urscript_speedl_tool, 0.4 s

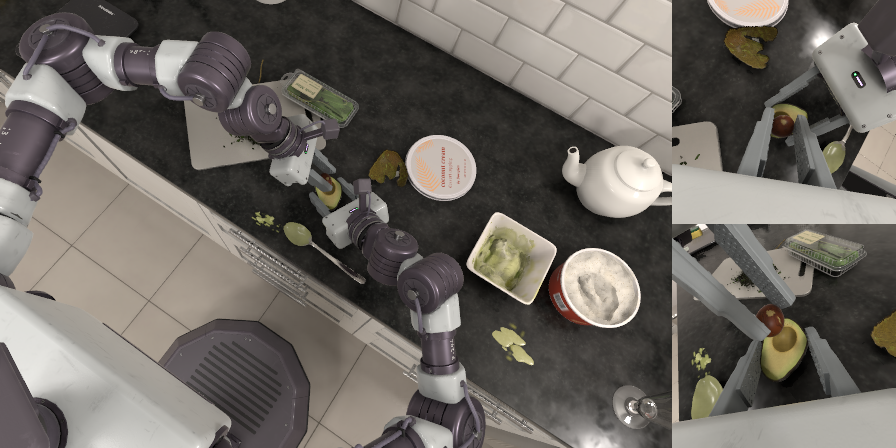R 28 771 341, -46 50 73, 85 1 52, 54. L 32 728 341, 56 82 -10, -18 0 -98, 26. Camera 789, 6 94 33, 100 -6 0

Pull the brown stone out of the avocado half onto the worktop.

speedl(in_tool([0.000, 0.000, 0.000, 0.00, 0.00, 0.00]), a=5) # right
rq_move(146) # right
speedl(in_tool([0.003, -0.001, -0.017, 0.00, 0.00, 0.00]), a=5) # left
rq_move(208) # left
